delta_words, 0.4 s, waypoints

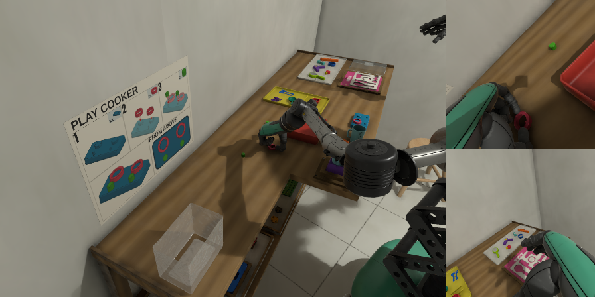R 769 344 1179, -76 64 13, 9 -10 99, 96, tips 15 -12 123, 21 106 124, 4 106 125, -13 107 122, -28 104 102. L 168 649 876, 1 100 -1, 77 -1 -63, 14, tips 17 -26 107, 18 -65 108, 7 -44 71, -10 -40 63, -21 -39 57. Base. Camera 650, 0 60 80, 100 0 0

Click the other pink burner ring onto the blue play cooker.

R right 0 L right 1 up 21 away 1 close 14t500494498i501508497m500500496r500500496l501499497 B500500500
